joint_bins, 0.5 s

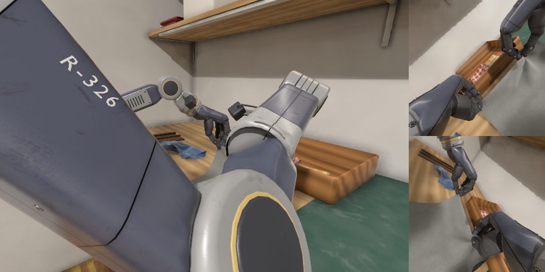R joints 22 47 -46 67 58 -59 -34, 629 -60 860, 14 16 -98, 63 75 21, 0, tips 17 42 121, 21 57 124, 4 57 124, -13 55 122, -28 56 109. L joints 19 35 -36 82 19 -61 2, 628 117 861, 21 -7 -98, -93 29 -22, 0, tips 16 -41 122, 21 -54 124, 4 -54 124, -13 -51 122, -27 -53 109. Torso joints 553. Base. Camera 197 -392 1070, 56 78 -27, 81 -58 1

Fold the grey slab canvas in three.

128 128 128 128 128 128 128 1 128 128 128 128 128 128 128 128 128 128 128 128 128 128 128 128 128 128 128 128 128 128 0 128 128 128 128 128 128 128 128 128 128 128 128 128 128 128 128 128 128 128
